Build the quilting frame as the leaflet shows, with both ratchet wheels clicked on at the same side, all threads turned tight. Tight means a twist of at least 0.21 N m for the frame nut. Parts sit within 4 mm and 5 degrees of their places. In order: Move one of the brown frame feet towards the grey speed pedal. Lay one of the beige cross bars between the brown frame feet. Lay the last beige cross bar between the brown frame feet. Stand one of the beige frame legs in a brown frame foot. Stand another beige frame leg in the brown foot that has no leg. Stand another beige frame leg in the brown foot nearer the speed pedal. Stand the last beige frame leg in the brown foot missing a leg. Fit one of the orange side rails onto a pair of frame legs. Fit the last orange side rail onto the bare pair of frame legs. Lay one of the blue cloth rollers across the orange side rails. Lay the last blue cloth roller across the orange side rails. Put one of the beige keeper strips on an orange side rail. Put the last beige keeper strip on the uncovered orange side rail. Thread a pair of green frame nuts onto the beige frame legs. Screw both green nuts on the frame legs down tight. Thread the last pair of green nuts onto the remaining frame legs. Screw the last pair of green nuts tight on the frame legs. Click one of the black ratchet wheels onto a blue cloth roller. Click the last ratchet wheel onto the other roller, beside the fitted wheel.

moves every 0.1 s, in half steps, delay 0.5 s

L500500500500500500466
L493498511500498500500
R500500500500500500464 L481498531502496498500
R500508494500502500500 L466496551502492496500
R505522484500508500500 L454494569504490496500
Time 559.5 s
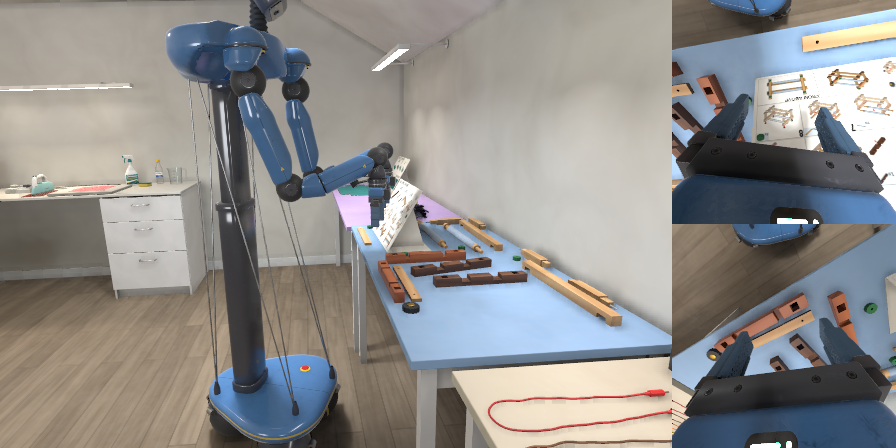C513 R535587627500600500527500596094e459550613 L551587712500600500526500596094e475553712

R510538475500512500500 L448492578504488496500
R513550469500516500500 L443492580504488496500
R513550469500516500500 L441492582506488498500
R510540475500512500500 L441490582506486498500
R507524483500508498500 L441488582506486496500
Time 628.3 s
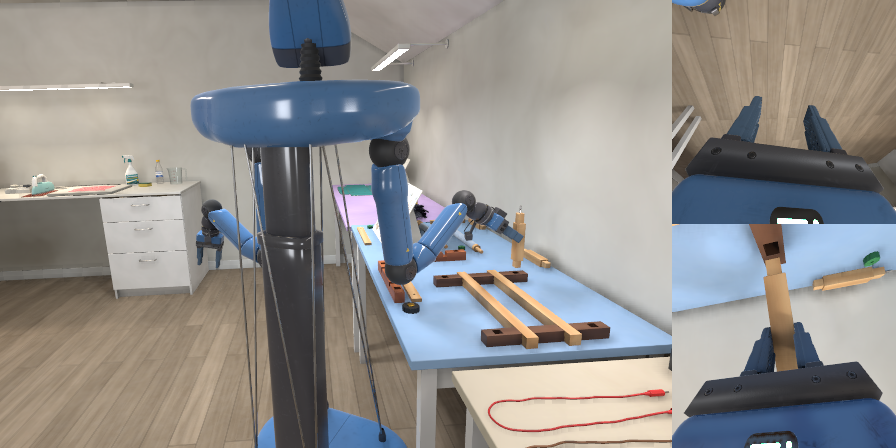C513 R651598601582557507492500600030e546608562 L371630652482598512402482501060e441608605

hold
R498504500500500502500
R498510500
R500512500
R500512500498500500500
R500512500
R500510500500500500500
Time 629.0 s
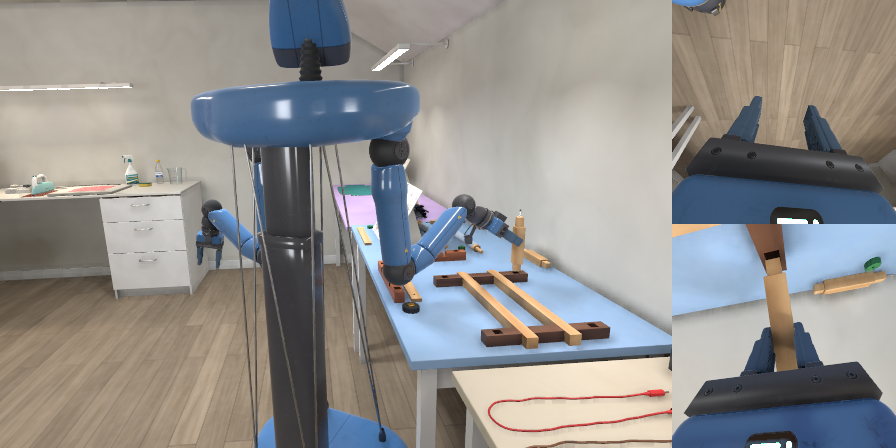C513 R651600601582557507492500600030e545608561 L371630652482598512402482501060e441608605

hold
R500500500
hold
hold
R498512500
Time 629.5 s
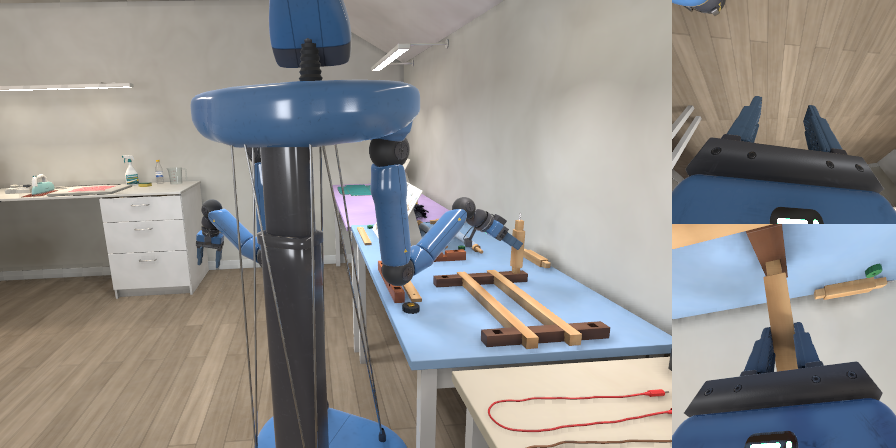C513 R651604601581558506492501600030e544608560 L371630652482598512402482501060e441608605

R498524500
R500522500
R500516500
hold
R500508500
R500508500
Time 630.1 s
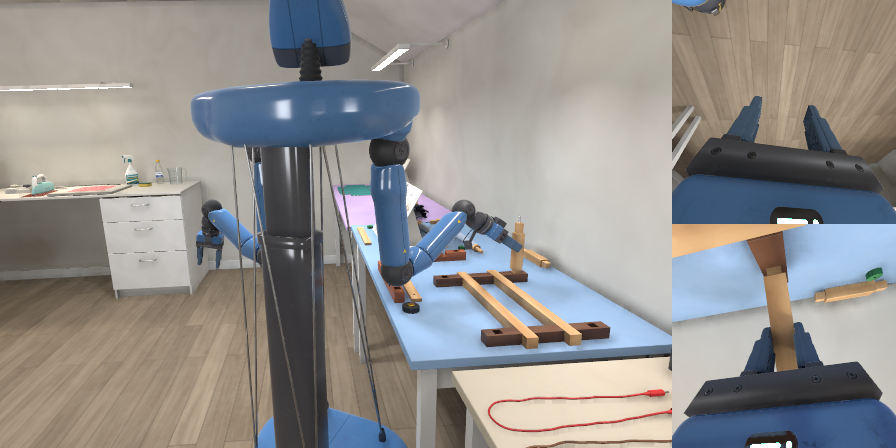C513 R651606601581558506492500600030e543608560 L371630652482598512402482501060e441608605

hold
hold
R500508500500500502521
R498506498 L502498502500502500492
R482494498 L507494509499506504500
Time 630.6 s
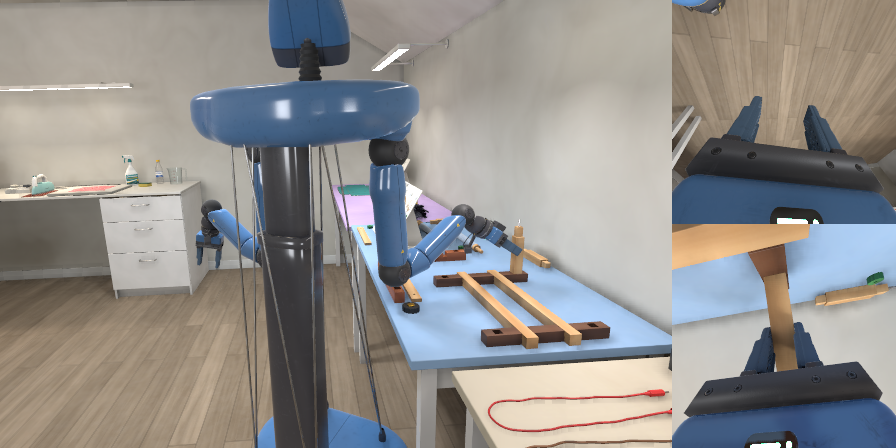C513 R651609601582557507492500600030e541608559 L371630652482598512402482501060e441608605

R463476497 L515488520495514509500
R451464496 L522484531493522511500
R448458490498500502510 L527480539492528515500
R465450474491498505500 L530478545492530517500
R488444451481494508500 L532478546492530515500
R510440432475492511500 L534476546492530515500
R523438423473492509500 L534476544492530517500
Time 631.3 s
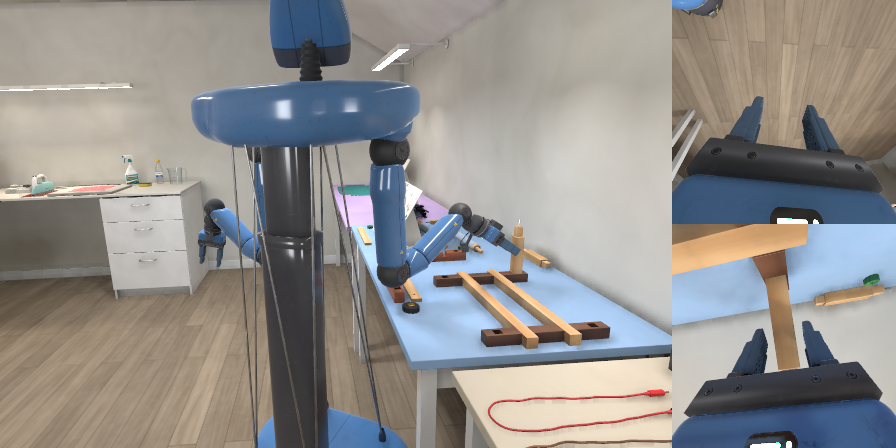C513 R647607601582557507492500600051e539608557 L373629654479597511403478507052e441608605

R532442415473492507500 L536476544492532517500
R535446411475494507500 L536476546492532517500
R535452409477494507500 L536476546492530517500
R533456407476492505500 L536478546492530517500
R530458403476492503500 L538476546492532515500
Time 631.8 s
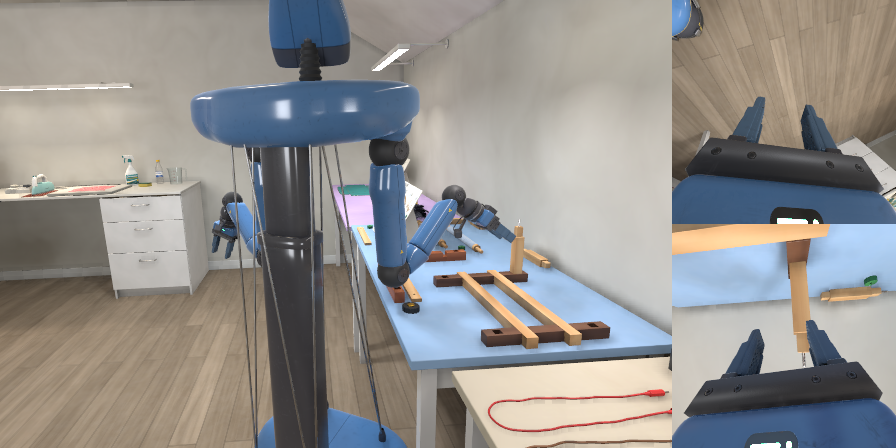C513 R640593591578563503487512599061e542608559 L381623667468594511413466535052e441608605

R530458403476494503500 L540476545492532515500
R528460404476494503500 L540476545492530517500
R528462402476492503500 L540474547494530517500
R528462402478492501500 L542474547494532515500
R526460402478492501500 L544476545492532515500
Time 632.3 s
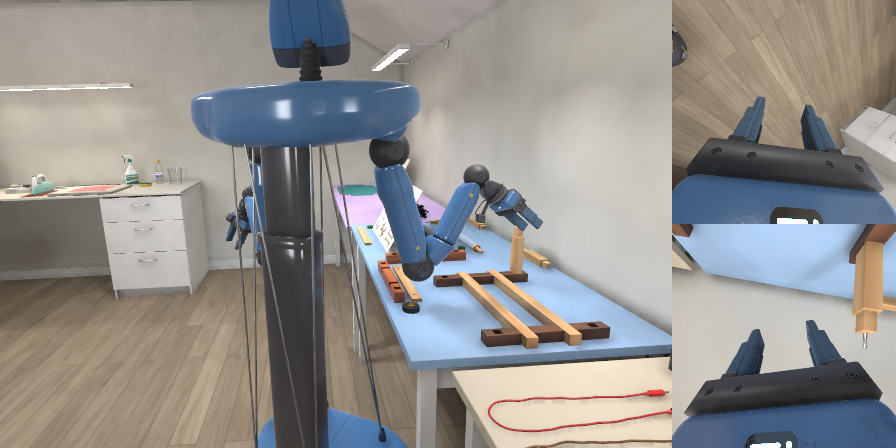C513 R649578566574567493478533592061e561605561 L391616679456589515434457562052e440608608

R524462404478492503500 L544476545492532517500
R521466413478492503500 L544476547494532517500
R515472430482494502500 L546476547494532515500
R512478448488496501500 L548476546494532515500
R505488473 L550476546494532515500
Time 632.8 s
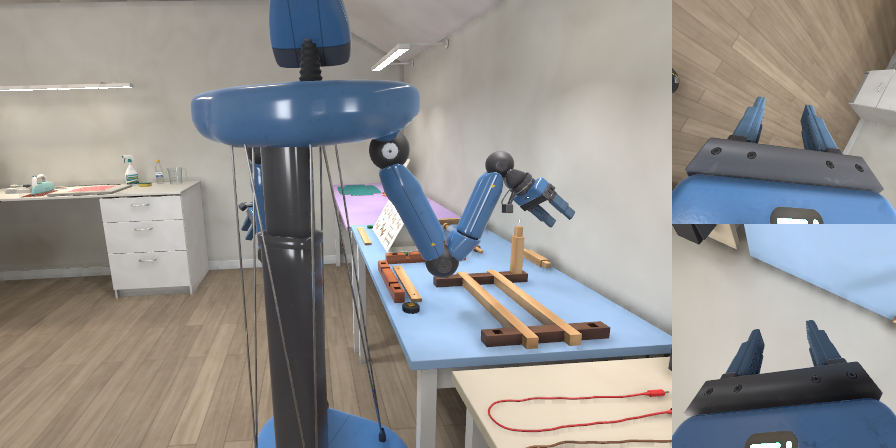C513 R657568539573566484471552580061e577599552 L403609692448582523463454581052e440608614

R501496492 L550476546492532515500
L550478546492530515500
L548480544496530513500
L538486533495524511500
L527490523497518506500
